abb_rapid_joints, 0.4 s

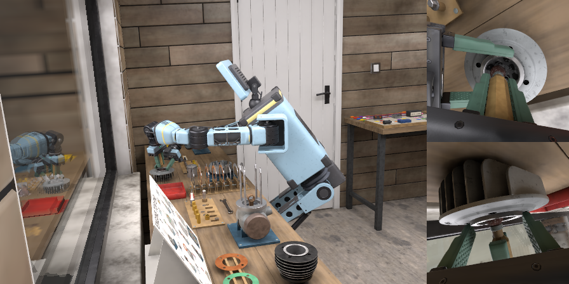R joints 104 9 -69 66 86 -41 -27, 673 116 64, 30 79 -53, -93 36 0, 69. L joints 125 14 -84 47 98 -91 12, 678 122 87, -7 -22 -97, 35 91 -23, 25. Torso joints 262. Base. Camera 51 2115 672, 16 -96 -23, -99 -15 -6
T_ROB_R: MoveAbsJ [104.1,8.5,-69.1,65.8,85.7,-41.4,-26.6], vmax, fine, tool0;
T_ROB_R: g_MoveTo 68.5;
T_ROB_L: MoveAbsJ [125.4,14.5,-83.8,46.8,98.3,-90.6,11.8], vmax, fine, tool0;
T_ROB_L: g_MoveTo 24.8;
Set_torso [261.9];
Set_base [0.0,0.0,0.0];

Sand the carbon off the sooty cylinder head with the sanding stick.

T_ROB_R: MoveAbsJ [103.7,7.8,-69.5,64.3,86.2,-42.2,-27.9], vmax, fine, tool0;
T_ROB_R: g_MoveTo 58.8;
T_ROB_L: MoveAbsJ [124.7,17.6,-83.2,51.1,97.8,-90.5,12.9], vmax, fine, tool0;
T_ROB_L: g_MoveTo 0.4;
Set_base [0.2,-0.1,0.0];
